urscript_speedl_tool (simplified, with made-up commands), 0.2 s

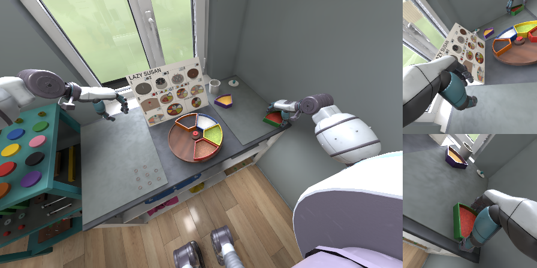R 460 635 539, 14 99 7, -44 0 90, 97, tips 22 -1 153, 30 117 155, 6 116 155. L -396 476 431, 0 100 0, -59 0 -81, 42, tips 22 -27 153, 34 -89 155, 9 -90 155. Base. Head -22 56. Camera 673, 0 83 55, 100 0 0

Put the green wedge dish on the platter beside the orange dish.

right: speedl(in_tool([0.000, 0.000, 0.000, 0.00, 0.00, 0.00]), a=5)
right: rq_move(85)
right: set_thumb([0.001, 0.124, 0.004])
right: set_index([-0.005, -0.074, 0.005])
right: set_middle([0.000, -0.017, 0.000])
left: speedl(in_tool([0.000, 0.000, 0.000, 0.00, 0.00, 0.00]), a=5)
left: rq_move(164)
left: set_thumb([0.000, 0.000, 0.000])
left: set_index([0.000, 0.000, 0.000])
left: set_middle([0.000, 0.000, 0.000])
set_base([0.000, 0.000, 0.00])
set_head([0.00, 0.00])
